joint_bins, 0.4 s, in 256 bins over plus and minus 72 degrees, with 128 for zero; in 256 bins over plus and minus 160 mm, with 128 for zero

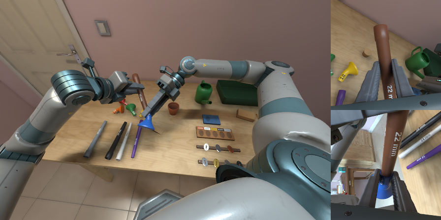R joints 86 61 -84 125 -45 52 28, 434 -101 205, -22 82 -52, 23 -48 -85, 25. L joints 66 16 -52 128 -132 83 88, 561 -111 250, 49 -69 -53, -27 -70 66, 25. Torso joints 622. Base. Head -26 46. Camera 128 -37 548, 63 -30 -72, -43 -90 0

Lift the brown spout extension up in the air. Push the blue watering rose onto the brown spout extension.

128 126 129 124 129 131 127 1 127 128 128 130 127 129 129 2 128 128 128 128 128 128
